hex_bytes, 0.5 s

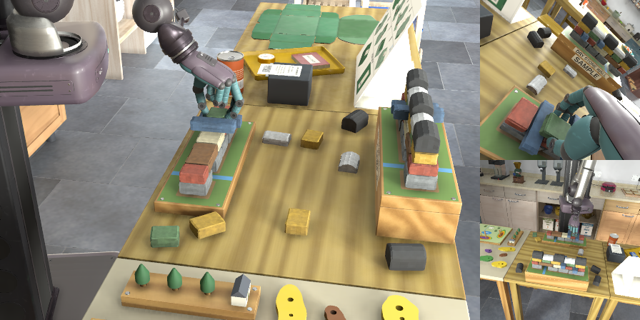R -43 540 1142, 2 100 0, 98 -2 -18, 30, tips 15 23 124, 24 68 125, 6 68 125, -10 43 56, -22 42 51. Base. Camera 627, 0 49 87, 100 0 0

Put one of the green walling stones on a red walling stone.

80481D7618008008008C47D860C88781894884180892A8498048028128017F9814800800800
